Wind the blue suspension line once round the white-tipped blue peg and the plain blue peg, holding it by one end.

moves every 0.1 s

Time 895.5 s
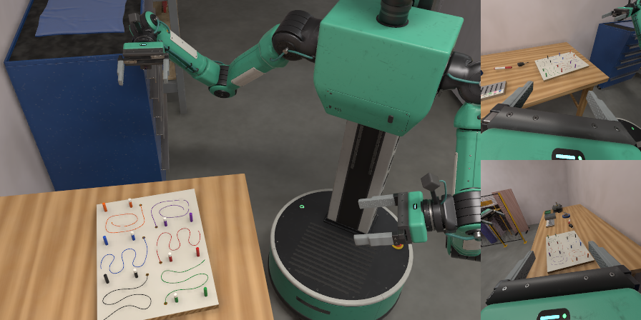C544 R438685514508523403400499491110e489740597 L563694403409537520528519594110e651749431

R501499500500500500495 L501499500
R500503494
R498509484502501500489
R494516473503503500500 L502500501
R492521464505504500492
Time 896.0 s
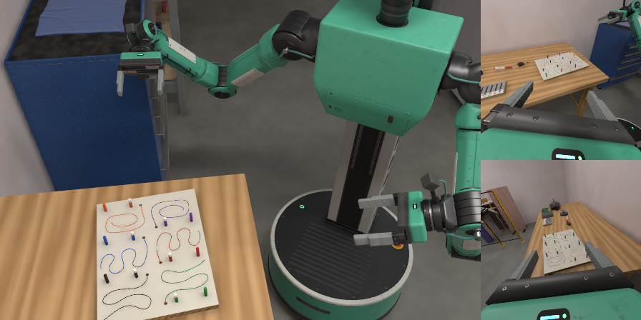C544 R435691505506526404400500494088e488740596 L563694403409538520528519594110e651749431

R491524459506504499500
R491525457507504499491
R491525457508505499500
R491524457508505499491
R491523456509505499500e477486486
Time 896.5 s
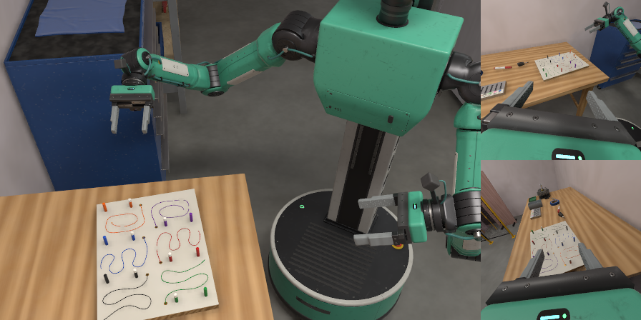C544 R430705481500539408400502501070e480735592 L563694403409538520528519594110e651749431

R491522456510506499492e473483482
R490522457511506499500e471480480
R490522457512506498491e469478475
R491521457513506498500e470478468
R491520457514506498491e473482459
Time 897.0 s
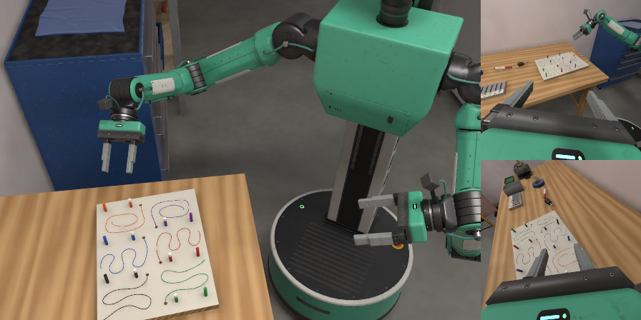C544 R425717459494557418401504511053e465725580 L563694403409538520528519594110e651749431

R491520457515506498500e478488450
R491520458515506497496e484493443
R491520459516506497500e489495439
R492521460516506498500e493494436
R493521463517506498500e497493437
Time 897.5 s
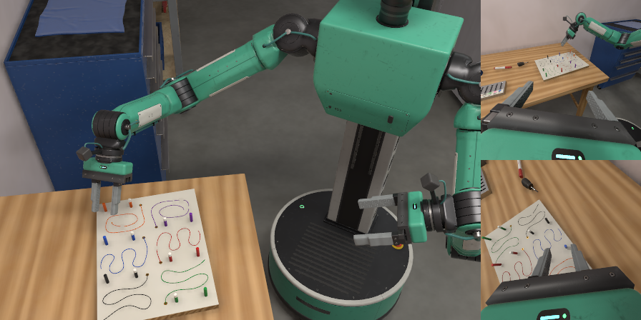C544 R420729435490579439403504522040e457720550 L563694403409538520528519594110e651749431

R493522466517506498500
R494522471515505498500
R496521478513505498500
R498516487510504499500
R499510493507502500500
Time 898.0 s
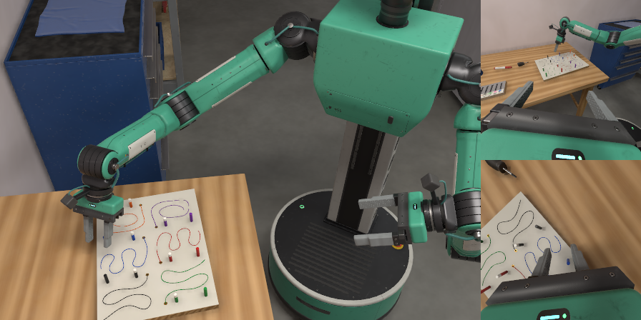C544 R417741421489592463405501531040e458715524 L563694403409538520528519594110e651749431

R500505498
R501501500501500500500
hold
R501498500
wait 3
R501498501
hold
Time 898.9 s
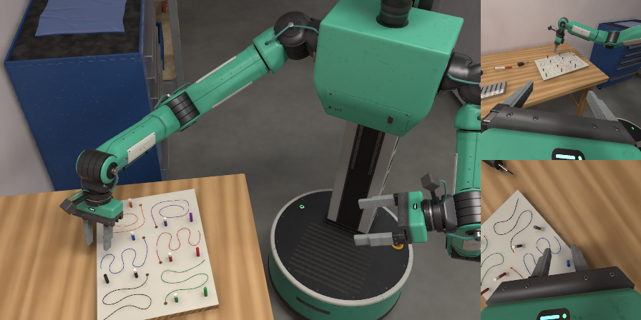C544 R416742420489593466405500531040e458715522 L563694403409538520528519594110e651749431

R501498501
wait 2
R502503497500500500479
R502509492
R502515489 L501499500
R502518488
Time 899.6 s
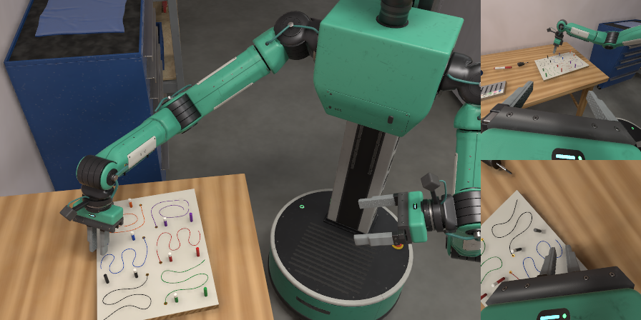C544 R417746417489593466405500531019e459715519 L563694403409538520528519594110e651749431

R500518491
R500516494
R500511497
R500505499
R501501501500499500500
